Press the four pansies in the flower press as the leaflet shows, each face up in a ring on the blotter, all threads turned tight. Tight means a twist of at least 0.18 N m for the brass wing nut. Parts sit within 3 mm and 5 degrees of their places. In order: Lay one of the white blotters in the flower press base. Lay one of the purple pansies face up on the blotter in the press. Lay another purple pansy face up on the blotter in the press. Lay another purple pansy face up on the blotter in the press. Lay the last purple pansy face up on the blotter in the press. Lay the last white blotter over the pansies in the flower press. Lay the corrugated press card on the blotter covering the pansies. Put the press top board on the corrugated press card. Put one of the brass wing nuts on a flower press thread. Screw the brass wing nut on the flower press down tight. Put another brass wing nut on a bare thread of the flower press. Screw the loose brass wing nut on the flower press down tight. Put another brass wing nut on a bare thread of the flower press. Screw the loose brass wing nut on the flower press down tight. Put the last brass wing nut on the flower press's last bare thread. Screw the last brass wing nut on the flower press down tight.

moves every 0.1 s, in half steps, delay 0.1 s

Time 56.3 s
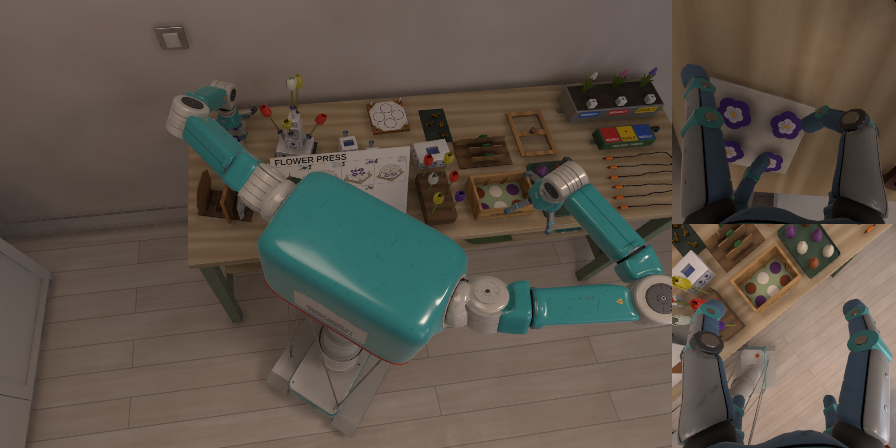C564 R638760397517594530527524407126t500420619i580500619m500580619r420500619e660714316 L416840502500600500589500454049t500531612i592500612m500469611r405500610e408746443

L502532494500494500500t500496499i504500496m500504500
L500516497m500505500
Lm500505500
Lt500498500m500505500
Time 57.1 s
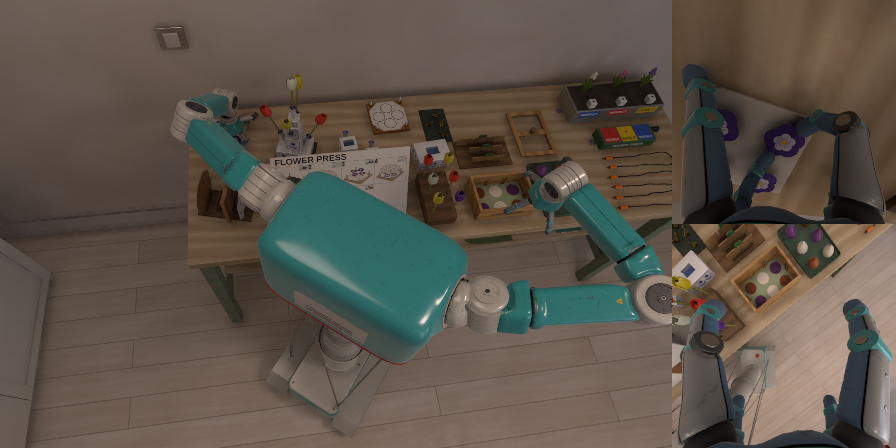C564 R638760397517594530527524407126t500420619i580500619m500580619r420500619e660714316 L416845501500600500590500457035t500525612i592500612m500477612r405500610e409749443

Li502500498r501500500
Li501500499r501500501
Li499500501
Li497500502
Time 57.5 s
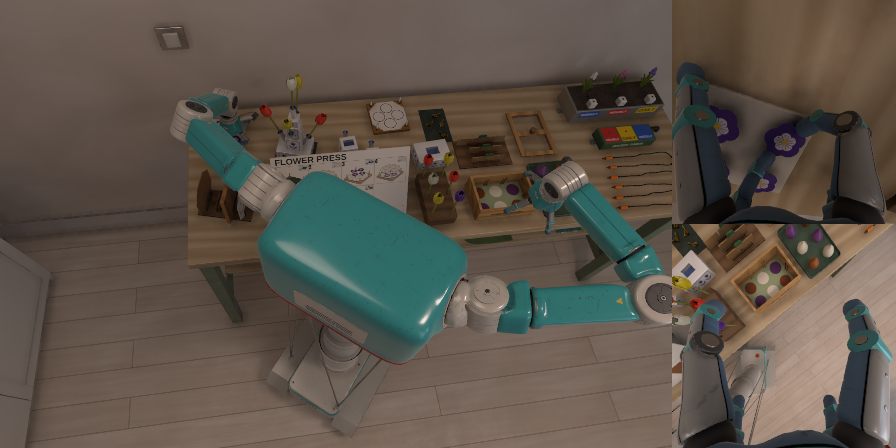C564 R638760397518594530527524407126t500420619i580500619m500580619r420500619e660714316 L416845501500600500590500457035t500526611i594500611m500478611r408500612e409749443

hold
Li498500501m500501500r501500500
L500492500i499500501
L500482500
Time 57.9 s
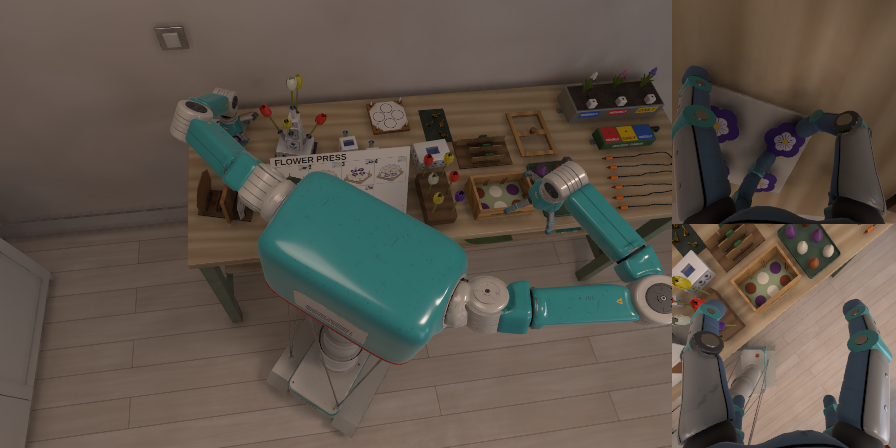C564 R638760397517594530527524407126t500420619i580500619m500580619r420500619e660714316 L416845501500600500590500457034t500525611i591500613m500478611r408500612e409749443

L500460503t500498500m500502500r502500502
L502438510r502500502
L510418526500502500500
L518404544500504500500t500498499
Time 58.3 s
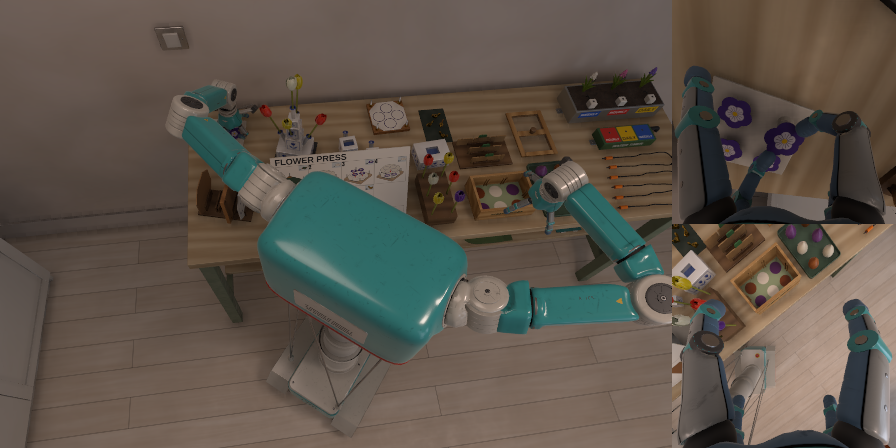C564 R638760397518594530527524407126t500420619i580500619m500580619r420500619e660714316 L417835503500600500590500457034t500525611i590500613m500478611r409500613e407744442

L526398553500506500500
L533396551500508500500
L543398546500510500500
L551398539500510500500
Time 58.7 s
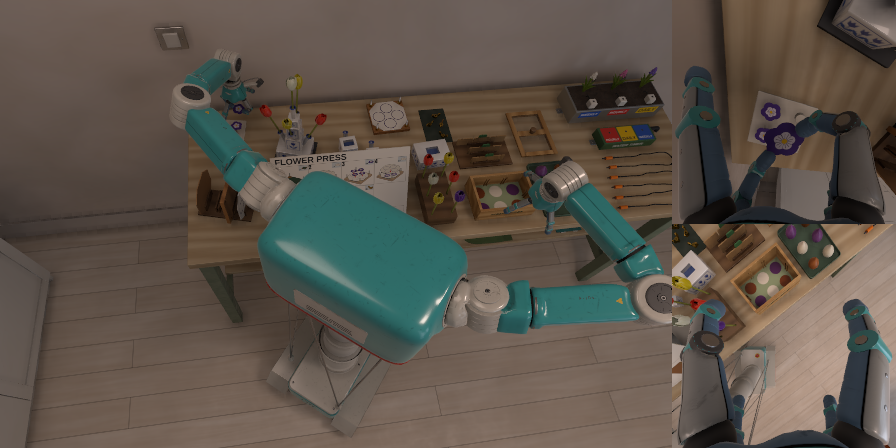C564 R638760397518594530527524407126t500420619i580500619m500580619r420500619e660714316 L425810515500600500587500451034t500525611i590500614m500478611r410500614e412736447

L557400534500510500500
L561400532500508500500
L565404531500508500500
L572410528502510501500
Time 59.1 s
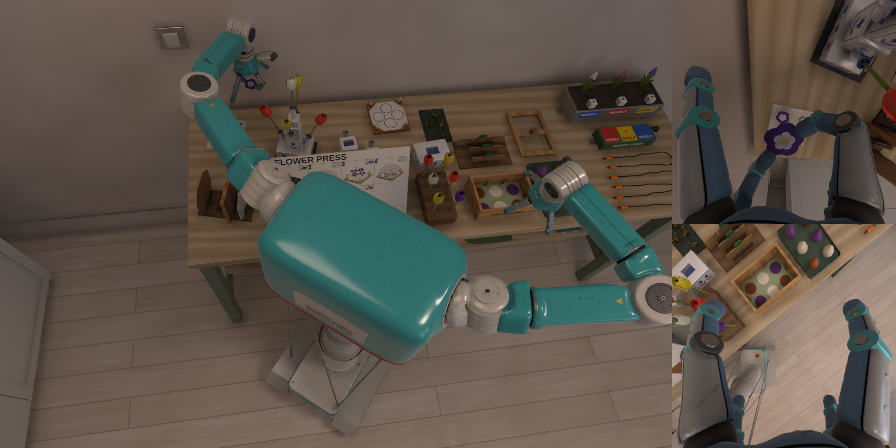C564 R638760397518594530527524407126t500420619i580500619m500580619r420500619e660714316 L438789522500600500584500445034t500525611i590500614m500478611r410500614e419731452

L582418523502510501500
L590422520500510500500
L593430517500510500500
L592438514500508500500
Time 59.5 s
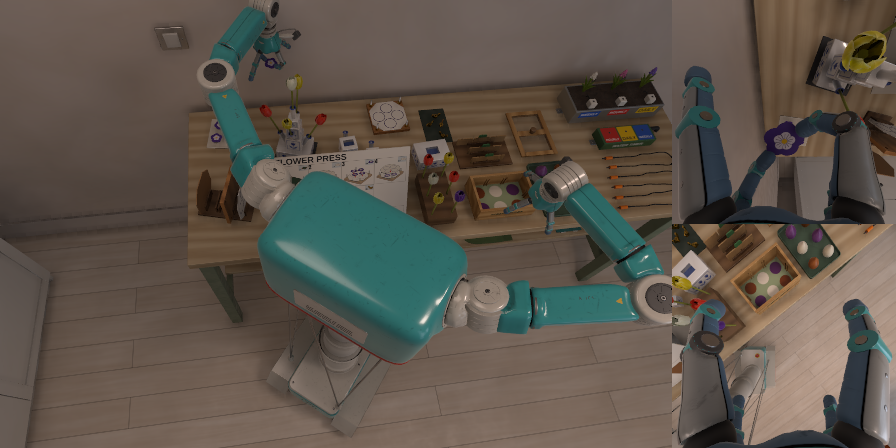C564 R638760397518594530527524407126t500420619i580500619m500580619r420500619e660714316 L457772527500600500579500439034t500525611i590500614m500478611r410500614e432727460

L575452510500506500500
L552468506500504500500
L524482502
L506492499
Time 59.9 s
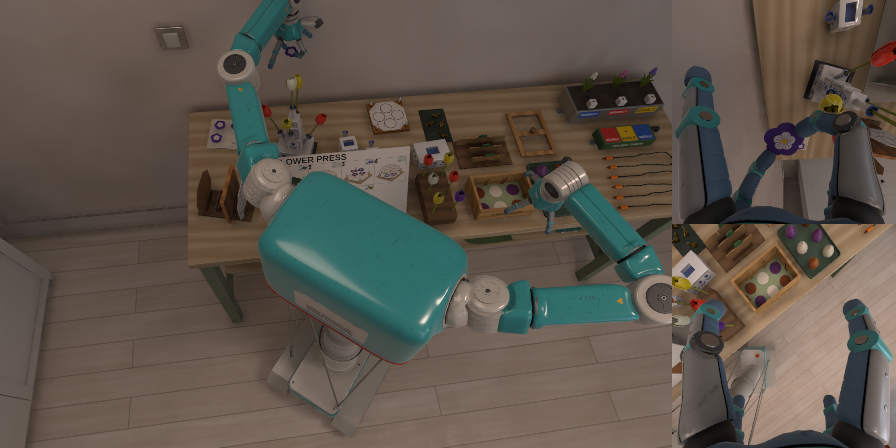C564 R638760397517594530527524407126t500420619i580500619m500580619r420500619e660714316 L470765529500600500577500436034t500525611i590500614m500478611r410500614e442725463

hold
hold
hold
hold
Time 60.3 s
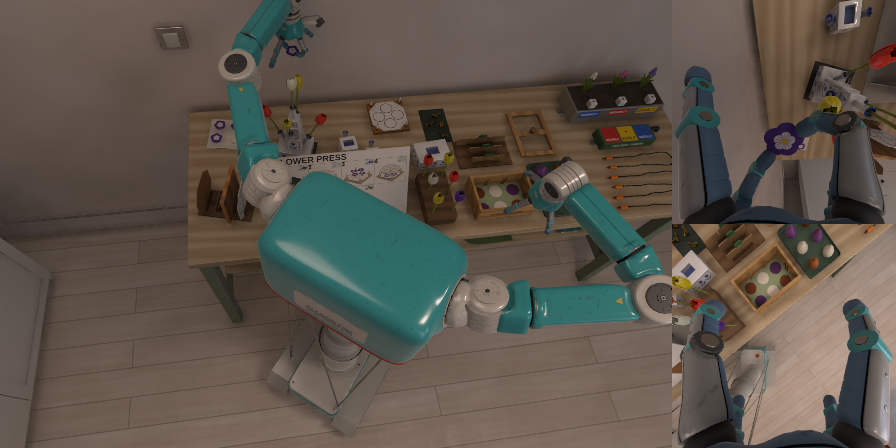C564 R638760397517594530527524407126t500420619i580500619m500580619r420500619e660714316 L470765529500600500577500437034t500525611i590500614m500478611r410500614e442725463

L498498499
hold
L498498499
hold
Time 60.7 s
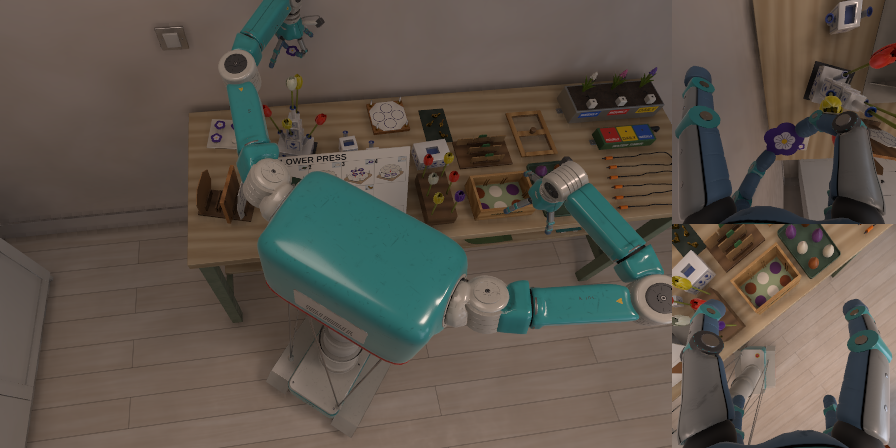C564 R638760397517594530527524407126t500420619i580500619m500580619r420500619e660714316 L470765529500600500577500437034t500525611i590500614m500478611r410500614e442725463

hold
B500500497
B499500487
B498500471
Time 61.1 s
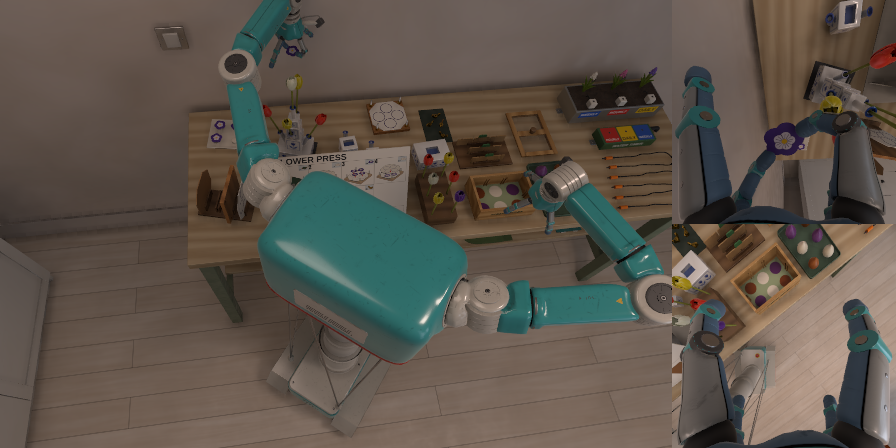C564 R638760397518594530527524407126t500420619i580500619m500580619r420500619e660714316 L470765529500600500577500436034t500525611i590500614m500478611r410500614e443725463

R501496493 L503496497 B498499456
B498498446
L504498501 B497497437
R502500501 B496495430
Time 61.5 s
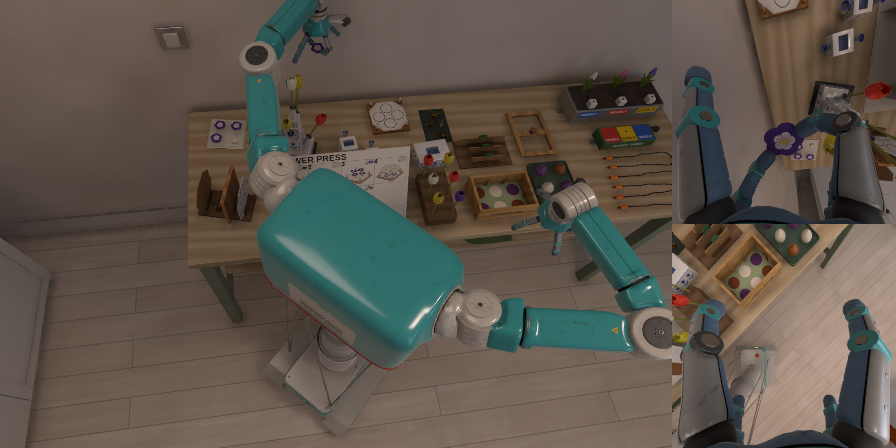C564 R642760380521594527515524404126t500420619i580500619m500580619r420500619e654713300 L493765534500600500568500427034t500525611i590500614m500478611r410500614e455725471

L500498500500502500500 B496493425
B496491426
L503498499 B496488429
R500498500 B497486435
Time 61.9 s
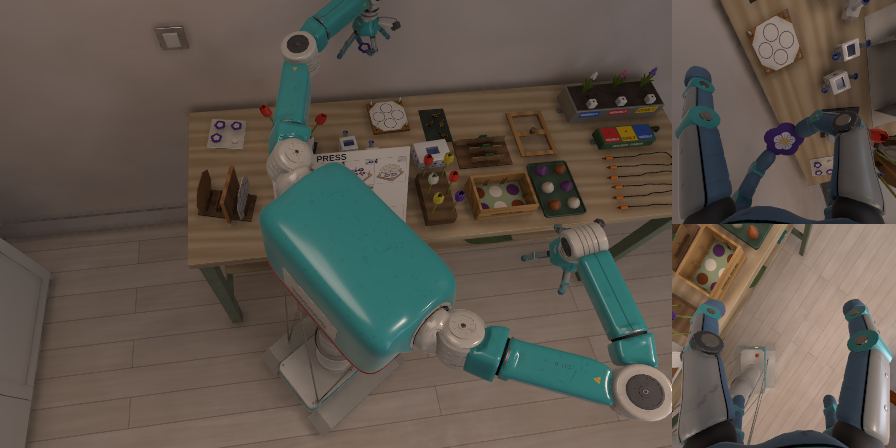C564 R644760354526594522495524403126t500420619i580500619m500580619r420500619e639714273 L531765536500600500551500414034t500525611i590500614m500478611r410500614e480725482

L500498500 B497484445
B497482459
L496498501 B497480473
R500496502 L496498499 B497479488
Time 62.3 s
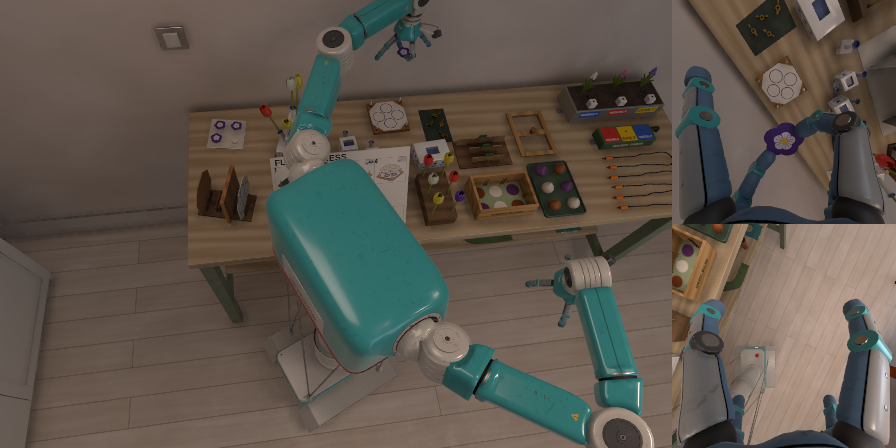C564 R643760336530594518480524405126t500420619i580500619m500580619r420500619e625714255 L560765532500600500537500407034t500525611i590500614m500478611r410500614e503725487

L494498501
R496496499
hold
R498498500
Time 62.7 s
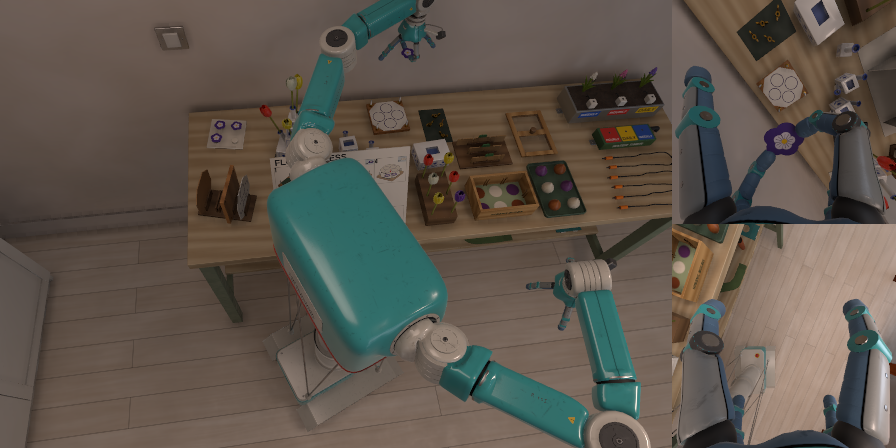C564 R643760335530594517479524405126t500420619i580500619m500580619r420500619e623714253 L561765532500600500536500407034t500525611i590500614m500478611r410500614e505725488

hold
hold
hold
L494524501500502500500 B500500500
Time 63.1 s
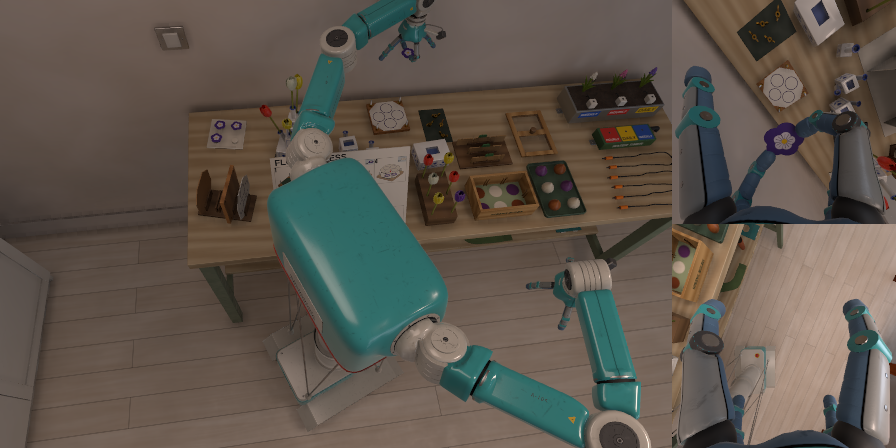C564 R643760335530594517479524405126t500420619i580500619m500580619r420500619e623714253 L561765532500600500536500407034t500525611i590500614m500478611r410500614e505725488

L489556502500504500500
L487586506500506500500
L479602506500508500500
L477608502500510498500
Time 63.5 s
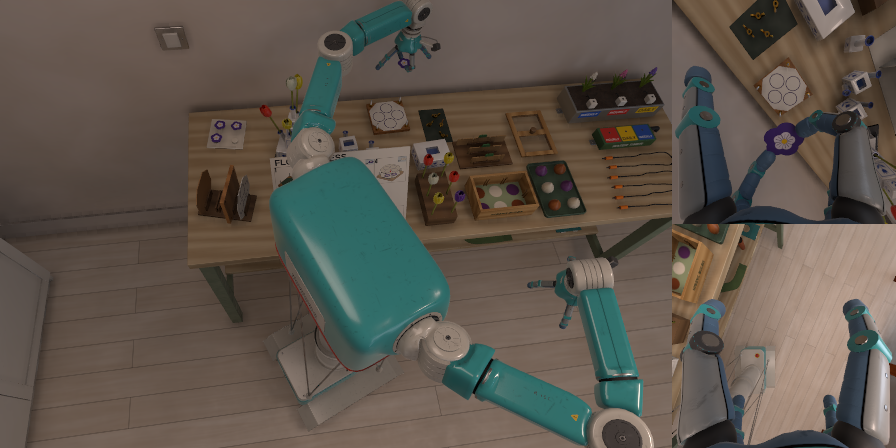C564 R644760336530594517479524405126t500420619i580500619m500580619r420500619e623714254 L558783534500600500532500405034t500525611i590500614m500478611r410500614e501733489

L479612502500510498500
L481614505500510500500
R500498500 L477614502500510500500
L470612497500510500500
